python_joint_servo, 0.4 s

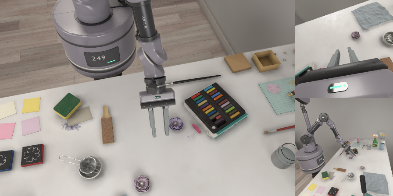R joints -23 45 117 -144 31 -27, 570 144 118, 66 -5 -75, -8 -100 0, 32. Torso joints 123. Camera 924 24 887, -54 12 -83, 23 97 -1
arm.servo_j([-0.406, 0.778, 2.045, -2.511, 0.534, -0.465])
arm.gripper.move(0.032)
torso.move(0.123)

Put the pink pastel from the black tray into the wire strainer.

arm.servo_j([-0.429, 0.783, 2.047, -2.526, 0.541, -0.452])
arm.gripper.move(0.023)
